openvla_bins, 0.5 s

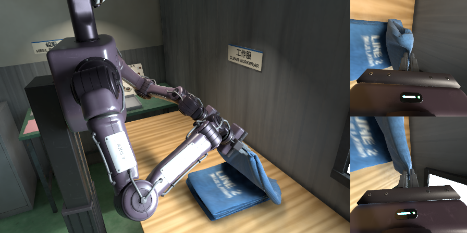R 269 130 932, 70 47 53, 60 -79 -9, 6. L 199 59 1091, 69 48 53, 61 -79 -8, 5. Base. Camera 842, -6 -90 -44

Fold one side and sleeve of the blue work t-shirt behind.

145 85 118 128 128 128 0 146 84 118 128 128 128 7 128 128 128
